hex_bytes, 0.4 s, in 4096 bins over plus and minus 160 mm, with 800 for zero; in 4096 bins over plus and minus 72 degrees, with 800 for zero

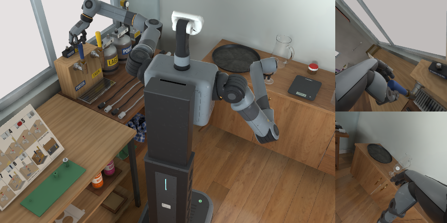R 509 1184 1491, 0 100 0, 32 0 95, 96, tips 17 -13 122, 29 106 123, 6 107 125, -18 107 121. L -485 999 1610, 0 100 1, 76 -1 65, 35, tips 17 -21 123, 26 -72 124, 6 -73 125, -13 -40 67. Base. Camera 1395, 0 68 73, 100 1 0

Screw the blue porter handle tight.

8008008008008008000008008008008008008008008008008008008007FD7F98028118055AFA1C800800800800800800800800800800800800800800800
